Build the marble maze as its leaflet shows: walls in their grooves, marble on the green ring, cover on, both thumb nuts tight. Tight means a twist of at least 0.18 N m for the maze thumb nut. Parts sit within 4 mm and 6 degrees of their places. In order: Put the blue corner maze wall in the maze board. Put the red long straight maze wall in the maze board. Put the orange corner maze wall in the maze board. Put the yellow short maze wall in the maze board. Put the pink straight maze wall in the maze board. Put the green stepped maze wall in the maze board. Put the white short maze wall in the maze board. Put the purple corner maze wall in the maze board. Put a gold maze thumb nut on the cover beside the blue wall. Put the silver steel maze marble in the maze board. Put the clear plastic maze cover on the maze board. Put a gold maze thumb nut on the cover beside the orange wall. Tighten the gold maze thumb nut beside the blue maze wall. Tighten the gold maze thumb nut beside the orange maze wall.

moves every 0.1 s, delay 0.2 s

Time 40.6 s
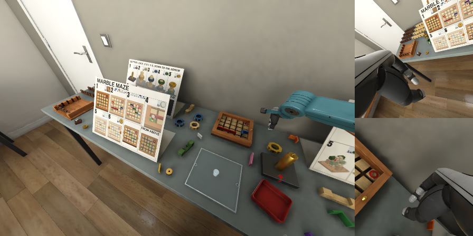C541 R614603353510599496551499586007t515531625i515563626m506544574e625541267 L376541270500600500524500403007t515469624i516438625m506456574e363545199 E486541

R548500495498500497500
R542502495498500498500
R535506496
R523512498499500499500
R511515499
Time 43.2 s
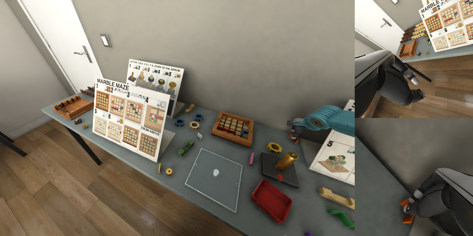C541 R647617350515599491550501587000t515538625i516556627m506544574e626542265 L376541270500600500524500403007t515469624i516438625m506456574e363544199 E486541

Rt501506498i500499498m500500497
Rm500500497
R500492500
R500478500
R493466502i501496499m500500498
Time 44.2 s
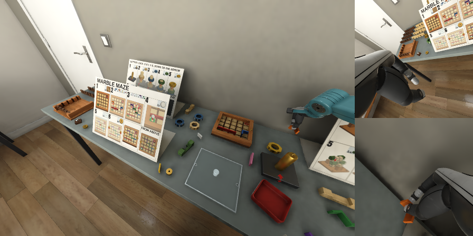C541 R636602353515599491550500587000t515538624i517556626m507544568e626540263 L376541270500600500524500403007t515469624i516438625m506456574e363544199 E486541

R445500517
R445500517e484502530
R445500517e481500532
R445500517500499500500e478500533
R446500517
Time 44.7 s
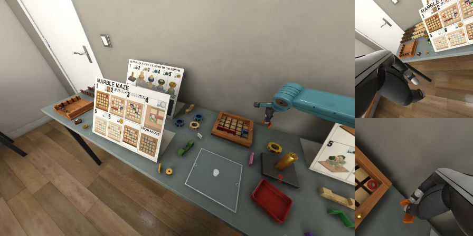C541 R607601362515599492549500587000t515538624i517556626m507544568e620542277 L376541270500600500524500403007t515469624i516438625m506456574e363544199 E486541

R446500517
R446501517
R446500517
R451501515500499500500
R457504513e468501523
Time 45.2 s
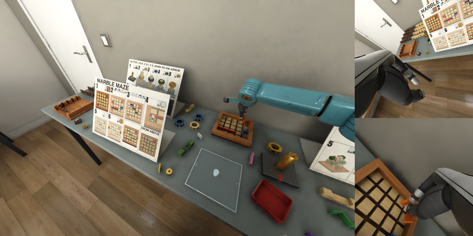C541 R579601371515599491548500588000t515538624i517556626m507544568e606543294 L376541270500600500524500403007t515469624i516438625m506456574e363544199 E486541

R469509510
R482514506
R492515502
hold
hold
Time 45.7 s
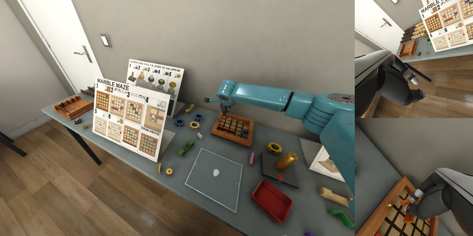C541 R562606376515598491548500588000t515538624i517556626m507544568e592545304 L376541270500600500524500403007t515469624i516438625m506456574e363544199 E486541

hold
hold
R501501500499504499500
R501502500499507498500
hold
R500502500
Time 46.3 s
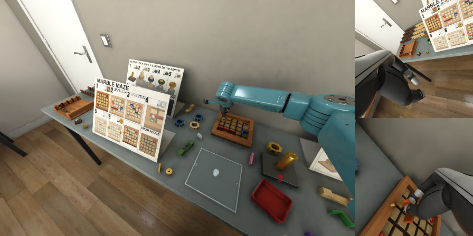C541 R562607376515598491549500587000t515538624i517556626m507544568e591546305 L376541270500600500524500403007t515469624i516438625m506456574e363545199 E486541

R500503500
R500505500
R500506501
R499506501
R499506500
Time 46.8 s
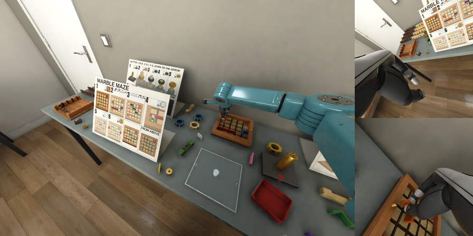C541 R562608376516598490553500585000t515538624i517556626m507544568e589547306 L376541270500600500524500403007t515469624i516438625m506456574e363544199 E486541

R499505500
R500505500
R500504500
R500504500
R500503500
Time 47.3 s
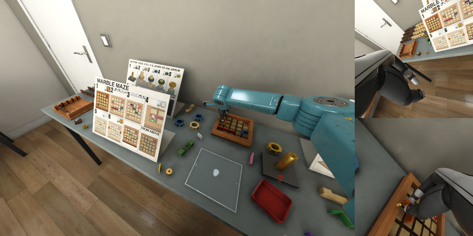C541 R561611376516598490553500585000t515538624i517556626m507544568e588548306 L376541270500600500524500403007t515469624i516438625m506456574e363544199 E486541

R500503500
hold
R500501500
Rt502504499
hold
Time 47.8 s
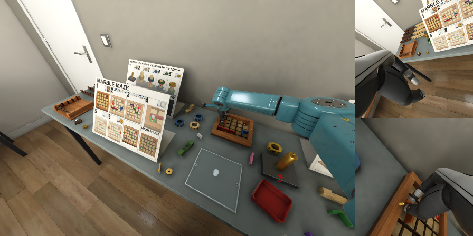C541 R561613376516598490553500585000t515538624i517556626m507544568e588549306 L376541270500600500524500403007t515469624i516438625m506456574e363544199 E486541

hold
Rt500502499i500498499
Rt499500500i499500500
Rt500499500i500501500
Rt500498500i500502500
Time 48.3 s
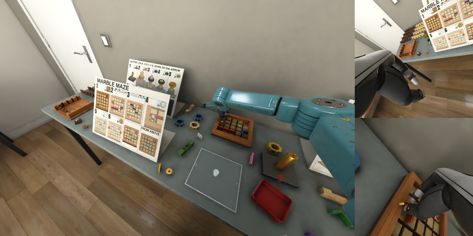C541 R561613376516598490553500585000t516538624i517556626m507544568e588549306 L376541270500600500524500403007t515469624i516438625m506456574e363544199 E486541

Rt500498500i500502500
R500498500t500497500i500503500
R499487499t500496500i499505500m500500502
R496476496500498500500t500496500
R486476488500490501500m500500502
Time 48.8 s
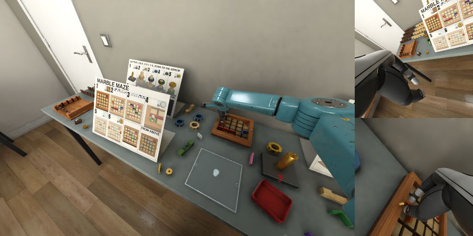C541 R561613376516598490553500585001t515535624i516558626m507544568e588549306 L376541270500600500524500403007t515469624i516438625m506456574e363545199 E486541

R476483480500481502500m500500502e516489492
R467491472501475502500m500500502e517492491
R461497468501472502500m500500502e514495492
R459501466500471503500m500500502
R459500465499471503500
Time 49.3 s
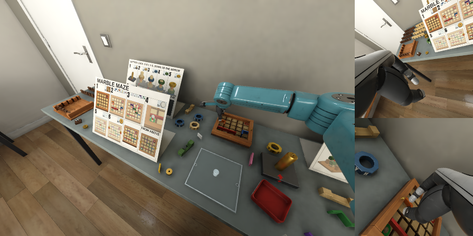C541 R552603369516599495531500595006t515532624i515562626m507544571e594544303 L376541270500600500524500403007t515469624i516438625m506456574e363545199 E486541

R459500465499471503500m500500502
R458500466499470503500
R458501466499470503500
R459501466498471503500e497499502
R459500466498471503500e494498504
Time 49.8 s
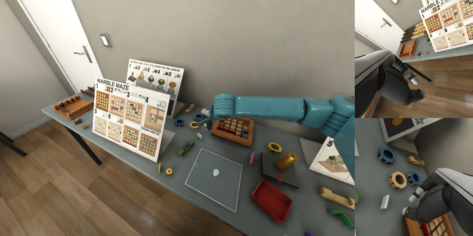C541 R532603353513599502484500599006t515532624i515562626m507544574e598545301 L376541270500600500524500403007t515469624i516438625m506456574e363544199 E486541

R459500466498470503500e491499506
R459501465497470503500e487500508
R459500466497471503500
R459499467498471502500
R459500467498471502500
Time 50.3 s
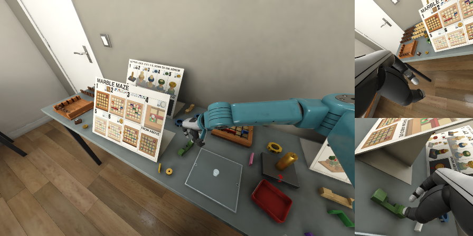C541 R508603333506600505431500572006t515532624i515562626m507544574e594544303 L376541270500600500524500403007t515469624i516438625m506456574e363544199 E486541

R459500467497471502500
R461501468497472501500
R465502472497475501500e470497511
R471506477498479501500e473499509
R481511485499487501500
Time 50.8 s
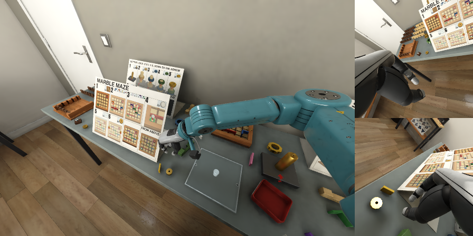C541 R486603315501600502404500527006t515532624i515562626m507544574e581545310 L376541270500600500524500403007t515469624i516438625m506456574e363544199 E486541

R491515492499495500500
R497510498
hold
hold
hold
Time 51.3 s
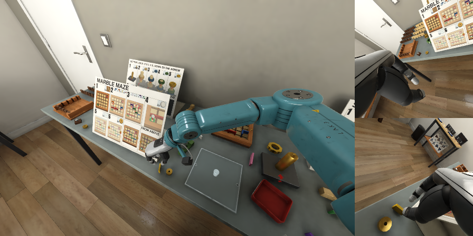C541 R477608308500600500400500507006t515532624i515562626m507544574e572546312 L376541270500600500524500403007t515469624i516438625m506456574e363544199 E486541

R500506500500499500500
R500513500
R500515500500499500500
R500514500
R500514499
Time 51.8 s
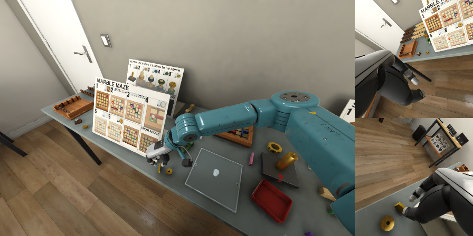C541 R477612308500600500400500506006t515532624i515562626m507544574e572548312 L376541270500600500524500403007t515469624i516438625m506456574e363544199 E486541

R500512500
R500507500
hold
hold
hold
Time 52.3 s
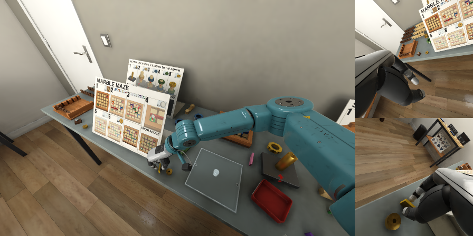C541 R477617308500600500400500505006t515532624i515562626m507544574e571552312 L376541270500600500524500403007t515469624i516438625m506456574e363544199 E486541

Rt500505500i500495500
hold
Ri501494500
Rt500504500i501494500
Rt500504500i501494500
Rt500504500i501494499
Rt500503499m500500499
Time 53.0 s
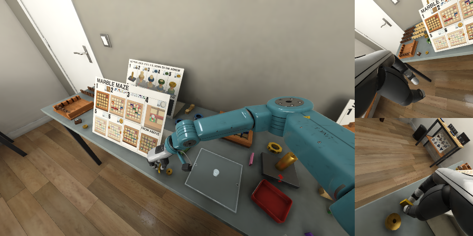C541 R477617308500600500400500505000t515536624i516557626m507544574e571552312 L376541270500600500524500403007t515469624i516438625m506456574e363544199 E486541

Rt500504498m500500497
R500493500
R500480500m500500497
R505468503500501500500m500500497
R515463509500504500500e517475498
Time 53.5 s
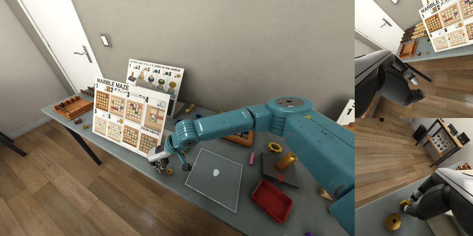C541 R477616308500600500400500505000t515537624i516554626m507544572e572551312 L376541270500600500524500403007t515469624i516438625m506456574e363544199 E486541

R526469516500506500500
R537484522499506500500
R544495526499506500500
R546499528500506500500
R546500527500506500500
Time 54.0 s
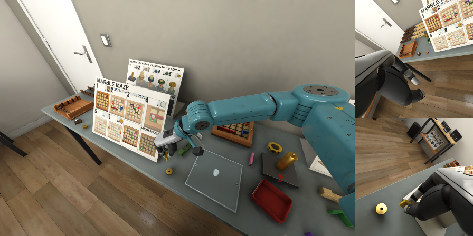C541 R485602312500600500401500511000t515537624i516554626m507544569e583542309 L376541270500600500524500403007t515469624i516438625m506456574e363544199 E486541

R546501528500506499500e531496480
R546501528500506499500e528496480
R545500528500506500500t501503499i500496498m500500499e525498480
R545500527500506500500
R546500528500506499500
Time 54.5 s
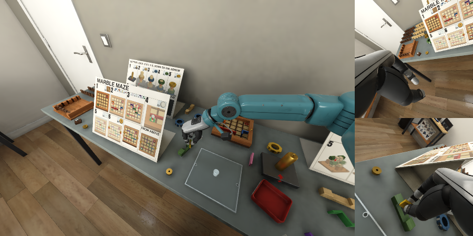C541 R512601329500600500403500523000t515537624i516554626m507544569e601541298 L376541270500600500524500403007t515469624i516438625m506456574e363545199 E486541

R546500527500506499500
R546500528500506500500
R546500528500506500500
R546500528500506499500
R545500527500506499500
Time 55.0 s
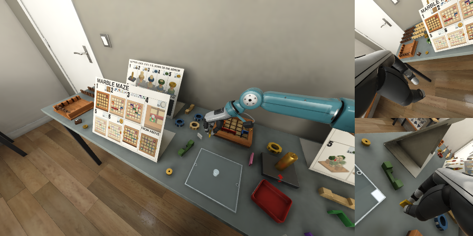C541 R534601342500600500406500533000t515537624i516554625m507544568e611542289 L376541270500600500524500403007t515469624i516438625m506456574e363545199 E486541

R544501526500506500500e503498497
R540502524500505500500
R534504521501505499500
R524509515501504499500
R514514509
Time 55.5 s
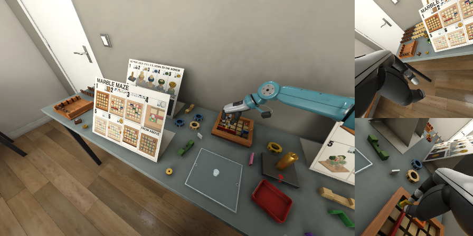C541 R559601357499600500410500543000t515537624i516554625m507544568e614542286 L376541270500600500524500403007t515469624i516438625m506456574e363544199 E486541

R506514504
hold
hold
hold
R499502500500504501500
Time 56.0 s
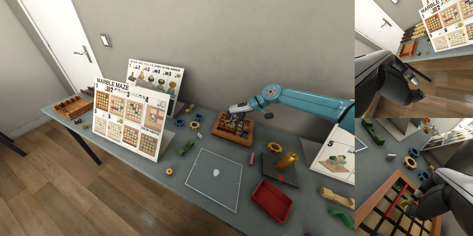C541 R567607361500600500411500547000t515537624i516554625m507544568e613544287 L376541270500600500524500403007t515469624i516438625m506456574e363544199 E486541

R499503500501507502500
R499503499501506501500
R500502499
R500503500
R500505500
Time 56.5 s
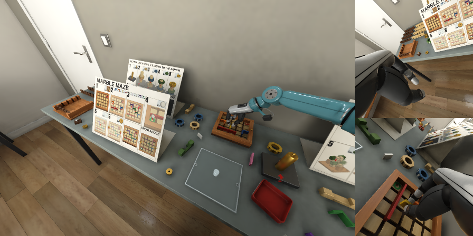C541 R566607361499600501415498553000t515537624i516554625m507544568e614544286 L376541270500600500524500403007t515469624i516438625m506456574e363544199 E486541

R500506500
R500506500
R500506500
R499505499
R499505499
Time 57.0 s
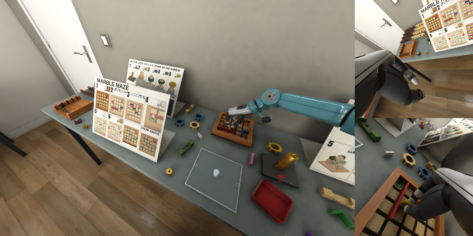C541 R566610361499600501415498553000t515537624i516554625m507544568e614545286 L376541270500600500524500403007t515469624i516438625m506456574e363544199 E486541

R500505500
R500504500t502504499i501497499
R500503500
R500502500
R500502500
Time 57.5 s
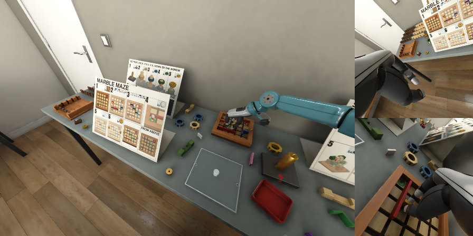C541 R566612361499600501415498553000t515537624i516554625m507544568e613546286 L376541270500600500524500403007t515469624i516438625m506456574e363544199 E486541

hold
hold
hold
Rt500502500i500498500
Rt501500500i500499500
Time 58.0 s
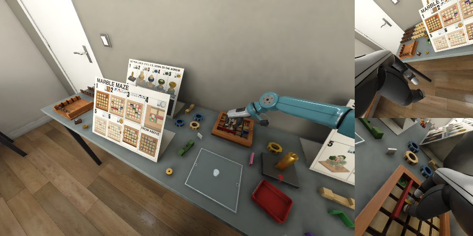C541 R566613361499600501415498553000t516537624i517555626m507544568e613546286 L376541270500600500524500403007t515469624i516438625m506456574e363544199 E486541

Rt500499500i500501500
Rt500498500i500502500
Rt500498500i500503500
R500498500t500497500i500503500
R501486498t500496500i499506500m500500502
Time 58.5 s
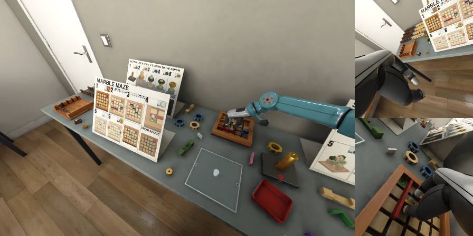C541 R566613361499600501415498553000t516535624i517556626m507544568e613546286 L376541270500600500524500403007t515469624i516438625m506456574e363544199 E486541

R502474494t500497500m500499503
R506474478m500499504
R511482461499501500500
R514491450m500500502
R514497447m499501502
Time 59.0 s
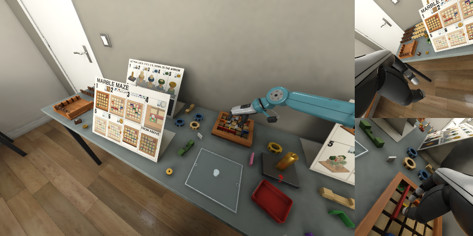C541 R568604355499600502415498553006t516532624i516562626m507543572e617543282 L376541270500600500524500403007t515469624i516438625m506456574e363544199 E486541

R514500446499501500500
R514501448
R513503454
R510506462499500499500e507498464
R507512474
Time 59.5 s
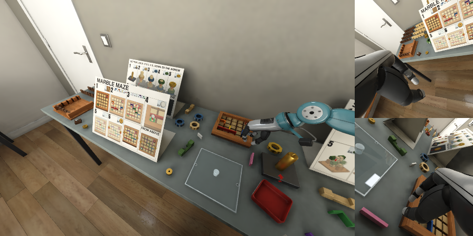C541 R575603328499600501416499555007t516531624i516563626m506544574e628539257 L376541270500600500524500403007t515469624i516438625m506456574e363544199 E486541

R504515487499500500500
R502511495t499500500
R500504499
hold
hold
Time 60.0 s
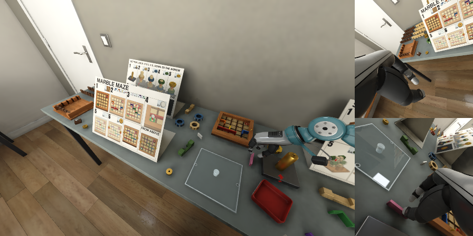C541 R578608318500600500416500555007t515531624i516563626m506544574e630539246 L376541270500600500524500403007t515469624i516438625m506456574e363544199 E486541

hold
R500507500
R500513500500499500500
R501515500
R500514500
R500513500
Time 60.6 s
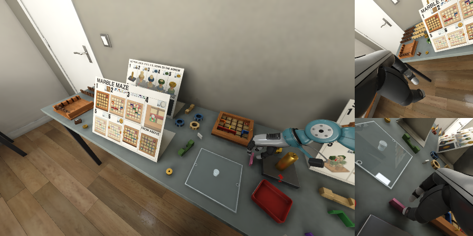C541 R578612318500600500416500554007t515531624i516563626m506544574e630539247 L376541270500600500524500403007t515469624i516438625m506456574e363544199 E486541

R500511500
R500507500
hold
hold
hold
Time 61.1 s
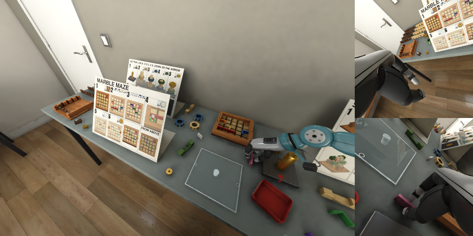C541 R578617318500600500416500554007t515531624i516563626m506544574e630539250 L376541270500600500524500403007t515469624i516438625m506456574e363544199 E486541

Rt500505500i500493500
hold
Rt500505500i500493499
Rt500505500i501492499
Rt500504500
Rt500501499i500498499
Rt501504498i501496498m500500498
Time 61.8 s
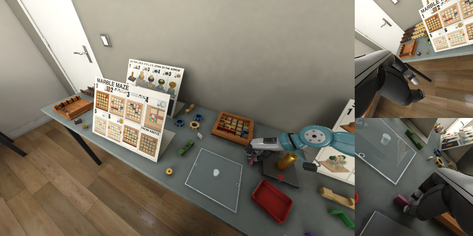C541 R578617318500600500416500554000t515536625i516555626m506544574e630539250 L376541270500600500524500403007t515469624i516438625m506456574e363544199 E486541

Rm501500497
Rt501507499i501494499
Rm500500497
R500492500
R500479500
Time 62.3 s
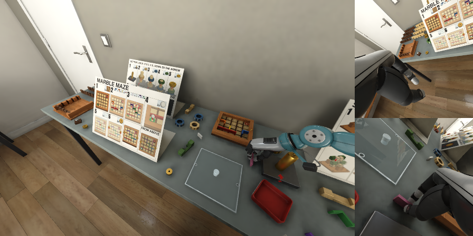C541 R578617318500600500416500554000t515537624i516554626m506544572e630539250 L376541270500600500524500403007t515469624i516438625m506456574e363544199 E486541

R502468507500499500500
R504463520m500500499
R507470535499498500500
R510484547499498500500
R511495553500498500500
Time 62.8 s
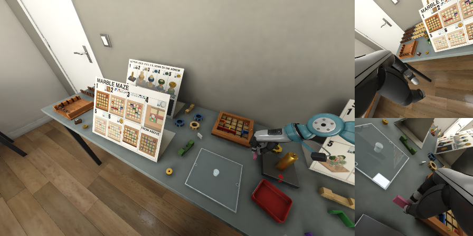C541 R579607320500600500415500553000t515537625i516554626m506544570e630539249 L376541270500600500524500403007t515469624i516438625m506456574e363544199 E486541

R511499555501498500500
R512500555501498500500
R512501555500498500500e475502550
R511502551
R510504545501499499500
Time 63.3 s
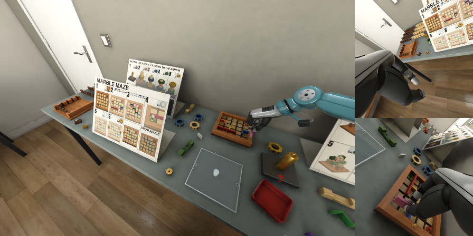C541 R585601349499600500413500550000t515537625i516554626m506544569e623541271 L376541270500600500524500403007t515469624i516438625m506456574e363544199 E486541

R507510532501499499500
R504516518
R503515508
hold
hold
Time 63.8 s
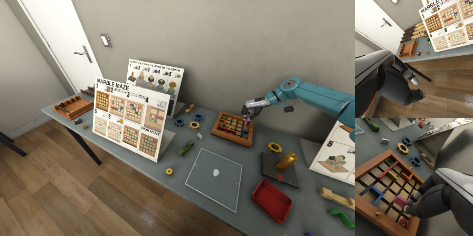C541 R588605368499600499412499548000t515537625i516554626m506544569e609545291 L376541270500600500524500403007t515469624i516438625m506456574e363545199 E486541

hold
R501501501502504503500
R501502501503507505500
R501502500503506504500
hold
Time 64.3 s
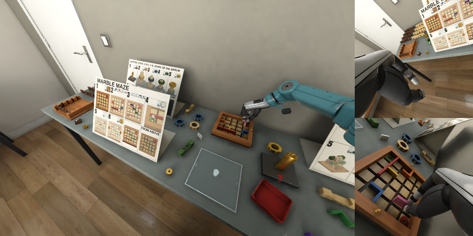C541 R589607369498600501413498550000t515537625i516554626m506544569e609546291 L376541270500600500524500403007t515469624i516438625m506456574e363545199 E486541

R500503500
R500505500
R500506500
R501506501
R501506501
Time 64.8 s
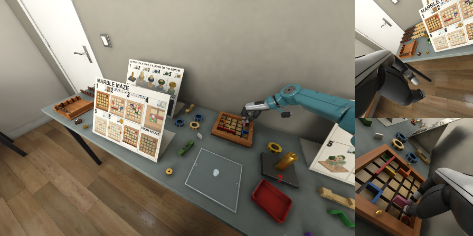C541 R589609370495600504416493554000t515537625i516554626m506544569e611547289 L376541270500600500524500403007t515469624i516438625m506456574e363545199 E486541

R500506501
R500505500
R500504500
R500504500
R500503500
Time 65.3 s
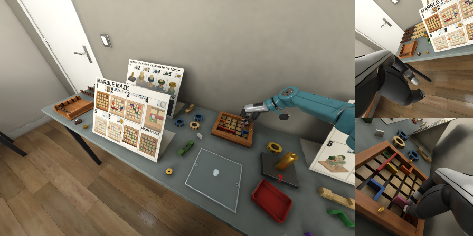C541 R589611370495600504416493554000t515537625i516554626m506544569e610548289 L376541270500600500524500403007t515469624i516438625m506456574e363545199 E486541

R500503500
hold
R500501500
hold
hold
